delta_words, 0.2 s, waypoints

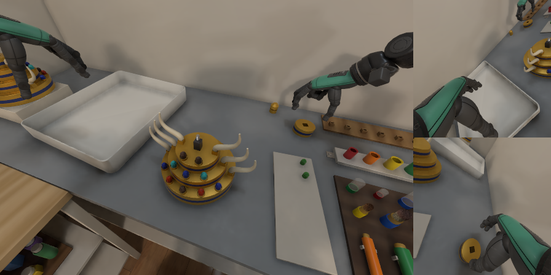R 329 314 429, 1 100 0, -74 1 68, 76, tips 15 2 124, 24 92 126, 7 92 125, -10 40 66, -22 39 59. L -326 184 347, 0 100 0, -57 0 -82, 96, tips 15 12 123, 21 -106 124, 4 -106 125, -13 -107 122, -28 -104 102. Base. Head -3 31. Camera 407, 1 71 70, 100 -1 0

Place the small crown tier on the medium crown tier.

R right 14 down 32 away 5 cw 4 tipleft 1t500500500i500500500m500500500r500500499l500500500 L right 0 B500500500
